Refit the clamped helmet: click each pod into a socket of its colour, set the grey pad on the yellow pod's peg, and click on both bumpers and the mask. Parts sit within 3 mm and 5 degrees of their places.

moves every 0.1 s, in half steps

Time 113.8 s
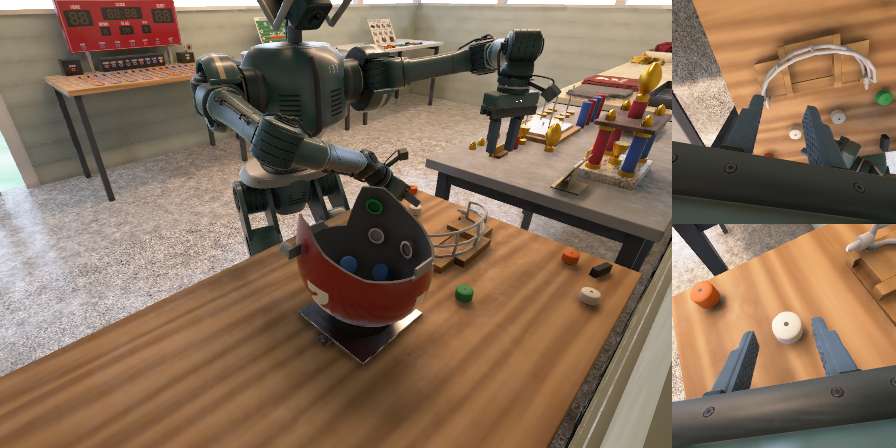C530 R554623497567565537548500412054e472556425 L593574460500600500405500468040e603532533

R503502497500500500500
R500500497
hold
R501502499
R509514503e497526503
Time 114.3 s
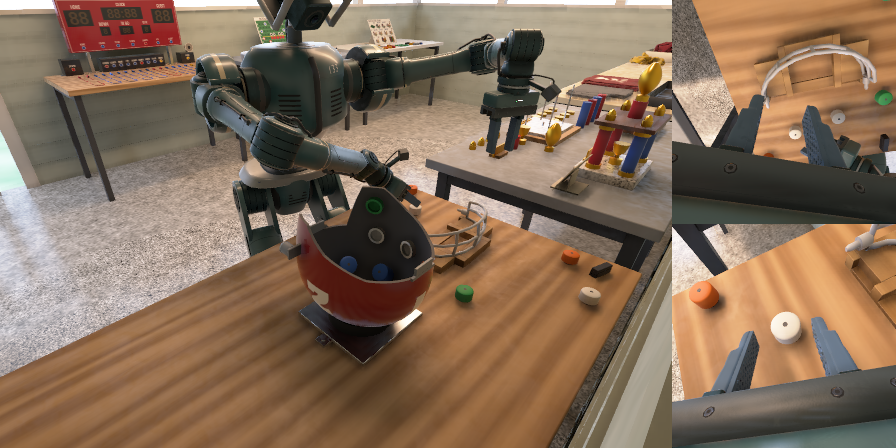C530 R554623496567564537548500412054e472556425 L593574460500600500405500468040e603532533

R514524508503502500500e500542508
R520530511e506542514
R523532511500500500500e510538518
R520526511e509534517
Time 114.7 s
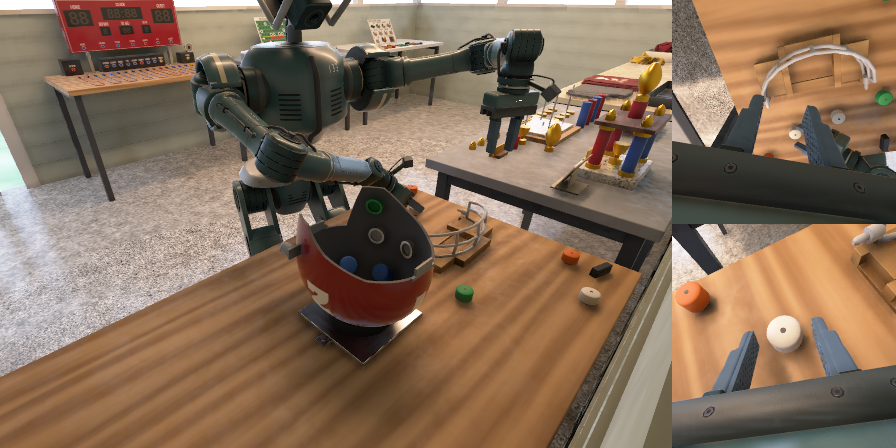C530 R558629499567564537548501412054e473565428 L593574460500600500405500469040e603532533

R514520508e504526513
R507510504
hold
hold
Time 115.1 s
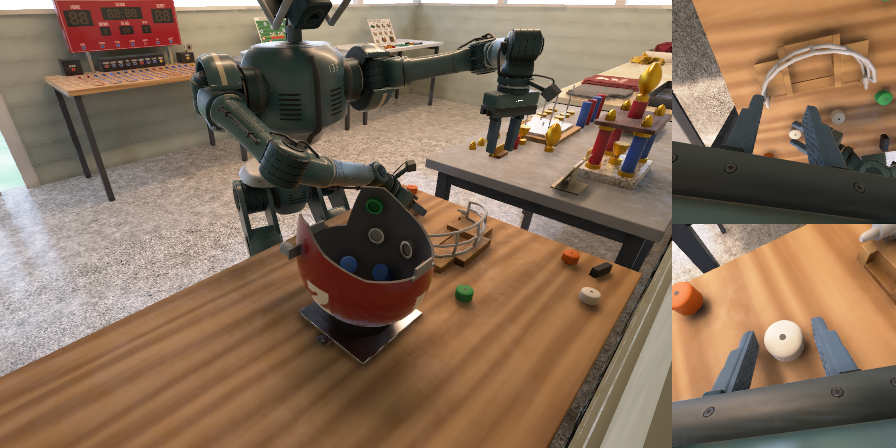C530 R560632500567564537548501412054e474569430 L593574460500600500405500469040e603532533

hold
R500500500500500500460
R500500500500500500460
R500500500500500500460
R500500500500500500460
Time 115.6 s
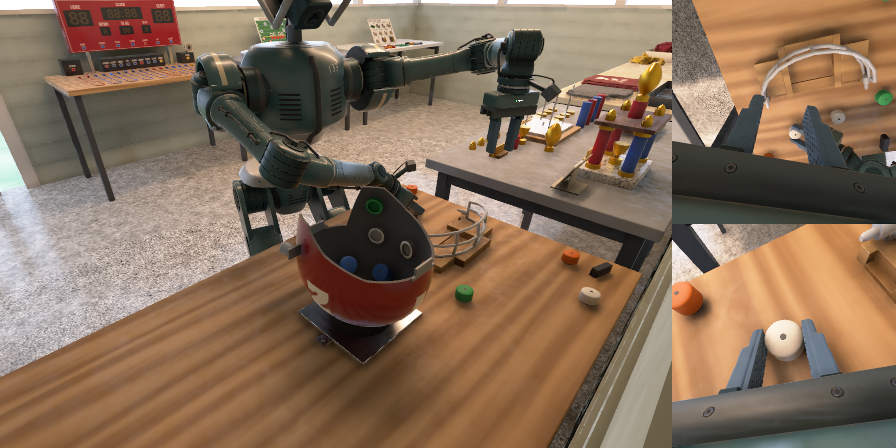C530 R560632500567564537548501412035e474569430 L593574460500600500405500469040e603532533

R500500500500500500465
hold
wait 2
R499480496501504504500
R496456490504510507500
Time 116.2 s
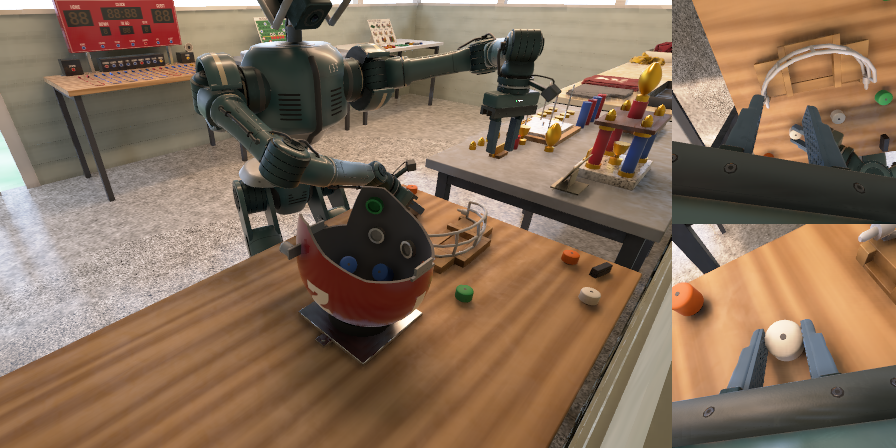C530 R560630499567565537547502412034e474567430 L593574460500600500405500468040e603532533

R491438475509522517500
R484424456515532525500
R478416440519538527500
R472416428520542525500
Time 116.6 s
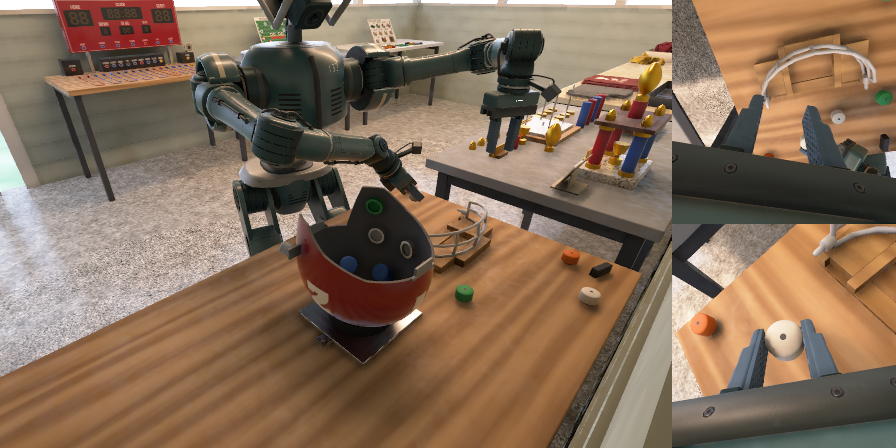C530 R557614490563572529525517405034e471552424 L593574460500600500405500469040e603532533

R468418421519544524500
R466424417517542522500
R465428413519542521500
R463430412519542518500
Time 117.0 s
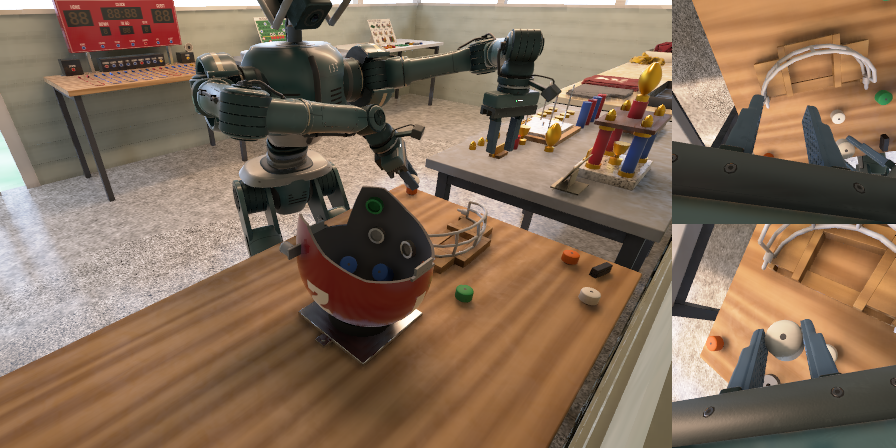C530 R549597472558579520489532406034e458539417 L593574460500600500405500469040e603532533

R460430412520542517500
R459434410520542517500
R457440409519540515500
R457442409519540515500
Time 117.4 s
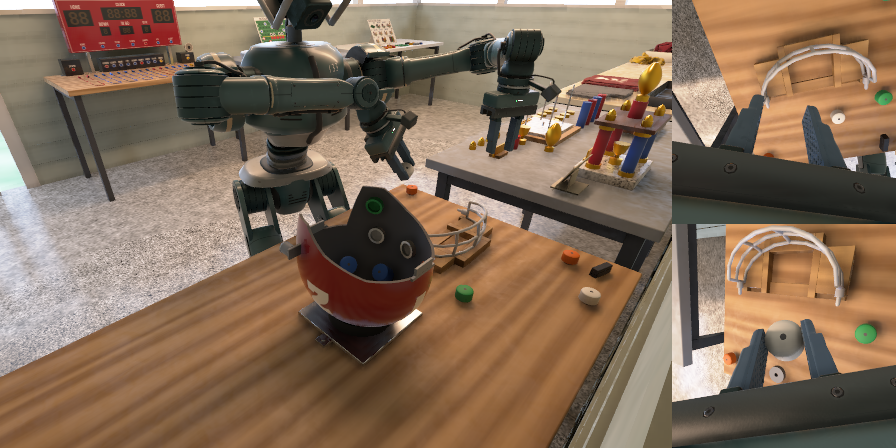C530 R540582453553583514456541420034e442532413 L593574460500600500405500469040e603532533

R456442407521542515500
R455448406524540515500
R452454403526542514500
R450466405527542515500
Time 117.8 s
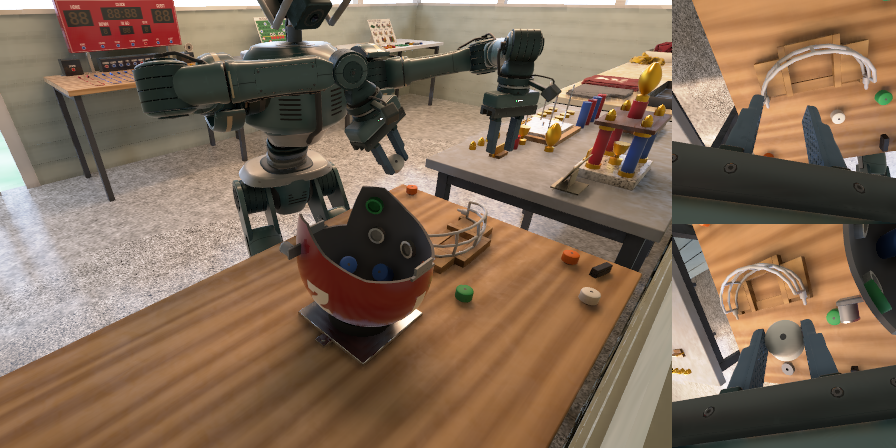C530 R530570432548587514430547447034e429529412 L593574460500600500405500468040e603532533

R449484403529544516500e459502499
R450508407531544516500e467508499
R459538424534544516500e479522496
R468568444534540516500e490536493
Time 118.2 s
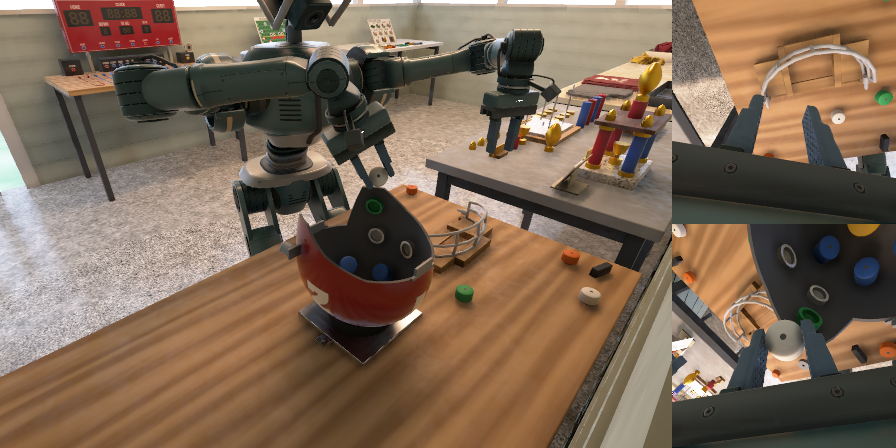C530 R520571412543588521412546486034e422532411 L593574460500600500405500468040e603532533

R480592466537538516500e496544493
R488608483538538515500
R497608500537536516500
R502600513537536516500
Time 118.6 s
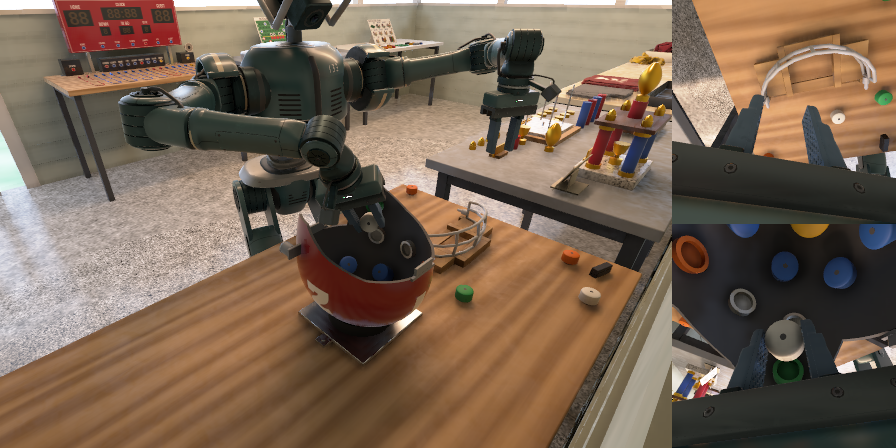C530 R517593408539585535408533524034e423543410 L593574460500600500405500469040e603532533

R505572515531530511500
R504540513521522507500
R503518508510512504500
hold
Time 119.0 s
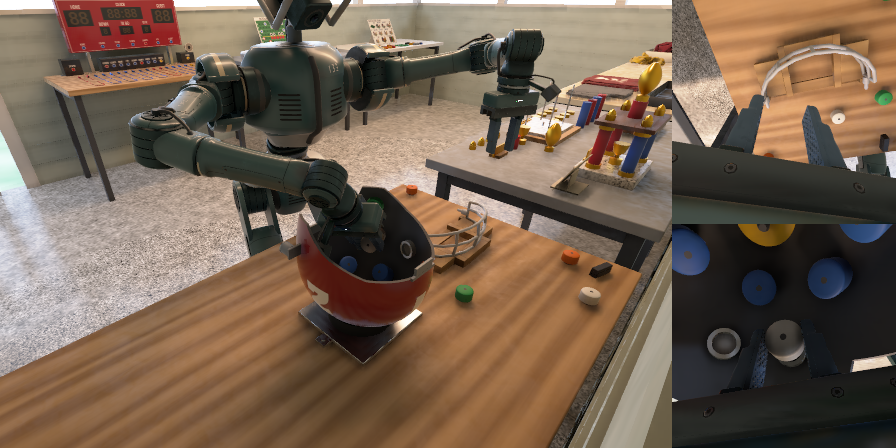C530 R518604410541581542413521544034e424550410 L593574460500600500405500469040e603532533

hold
hold
R502498507501498499500
R506498514504496499500
R507500515
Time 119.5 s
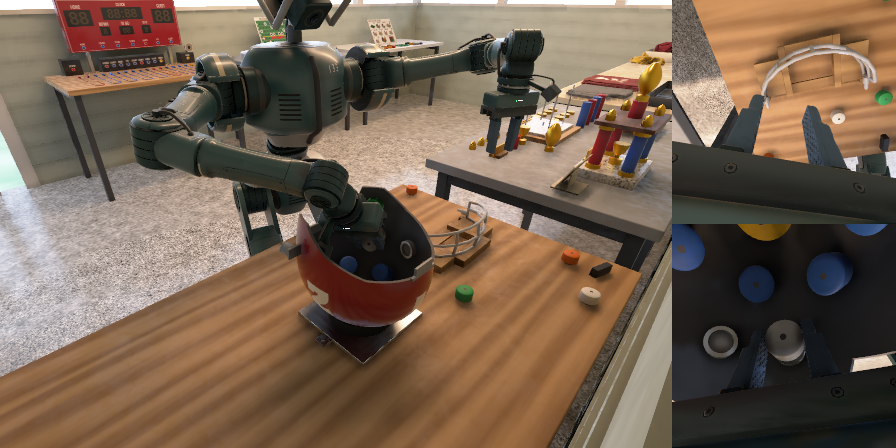C530 R518604412540580544412521543034e424550410 L593574460500600500405500468040e603532533

R507500513
R506500511
R504500510
R506502511
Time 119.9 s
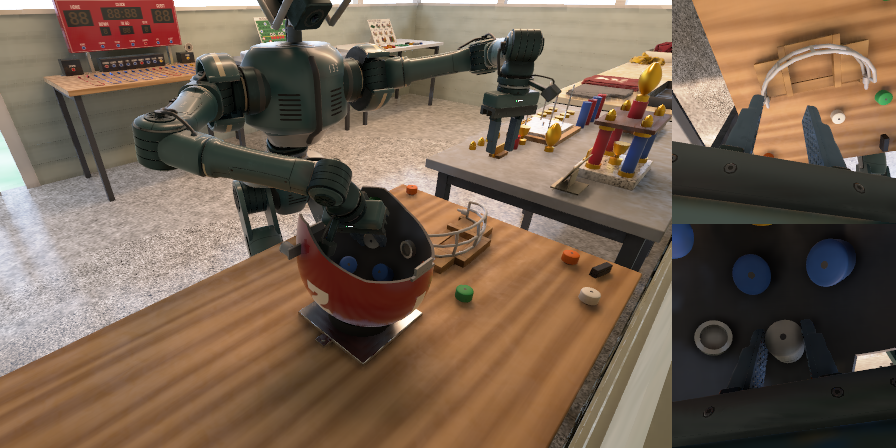C530 R519604414540580544412520543034e425550410 L593574460500600500405500469040e603532533

R509502514
R507502515
R510502521e506492500
R513502527
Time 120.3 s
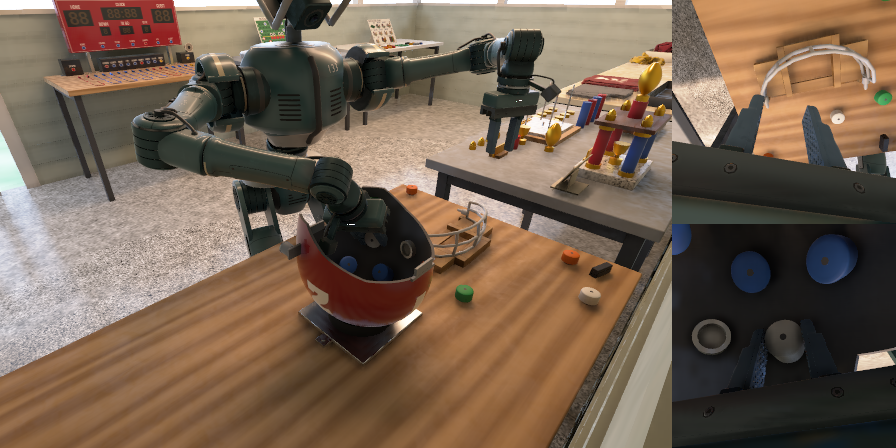C530 R520605415540581543412521544034e425549410 L593574459500600500405500469040e603532533

R516502532
R518502534
hold
hold
R513502524
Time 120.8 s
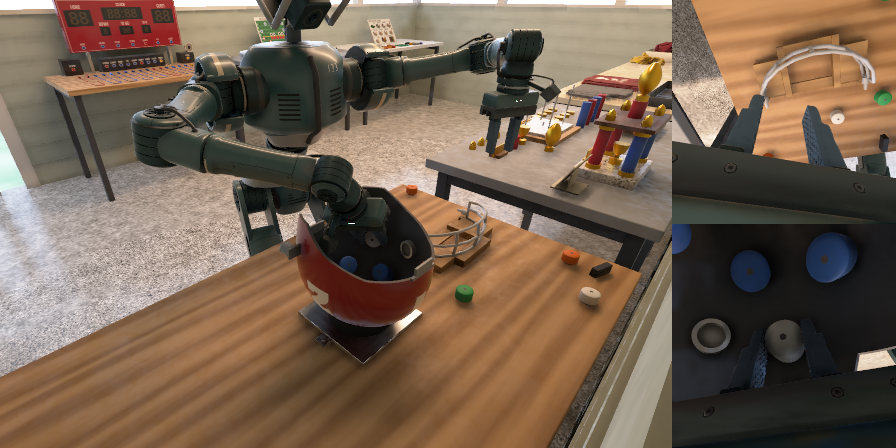C530 R520605415540581542413521544034e425548410 L593574459500600501405501469040e603532533

R507502515
R504500507
R500500500
R499500499501500499500
